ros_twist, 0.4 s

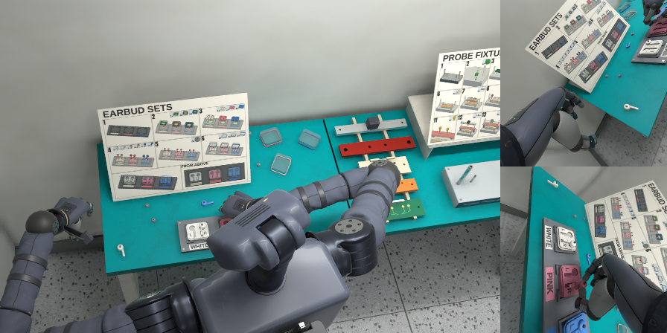R 390 -106 41, 11 -17 -98, 78 63 -2, 5, tips 17 31 106, 18 60 108, 6 43 70, -10 41 63, -21 40 57. L 482 310 128, 0 -1 -100, -74 67 -1, 40, tips 15 -9 124, 15 -85 125, 6 -43 74, -10 -40 66, -21 -39 60. Base. Camera -299 273 1659, 44 -26 -86, -39 -92 7

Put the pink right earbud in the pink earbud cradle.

right_twist: {linear: {x: 0.004, y: -0.002, z: -0.024}, angular: {x: 0.03, y: -0.02, z: -0.04}}
right_gripper: {position: 0.004}
right_thumb: {thumb_x: 0.000, thumb_y: 0.000, thumb_z: 0.000}
right_index: {index_x: 0.000, index_y: 0.000, index_z: 0.000}
right_middle: {middle_x: 0.000, middle_y: 0.000, middle_z: 0.000}
right_ring: {ring_x: 0.000, ring_y: 0.000, ring_z: 0.000}
right_little: {little_x: 0.000, little_y: 0.000, little_z: 0.000}
left_twist: {linear: {x: 0.000, y: 0.000, z: 0.000}, angular: {x: 0.00, y: 0.00, z: 0.00}}
left_gripper: {position: 0.040}
left_thumb: {thumb_x: 0.000, thumb_y: 0.000, thumb_z: 0.000}
left_index: {index_x: 0.000, index_y: 0.000, index_z: 0.000}
left_middle: {middle_x: 0.000, middle_y: 0.000, middle_z: 0.000}
left_ring: {ring_x: 0.000, ring_y: 0.000, ring_z: 0.000}
left_little: {little_x: 0.000, little_y: 0.000, little_z: 0.000}
cmd_vel: {linear: {x: 0.000, y: 0.000}, angular: {z: 0.000}}
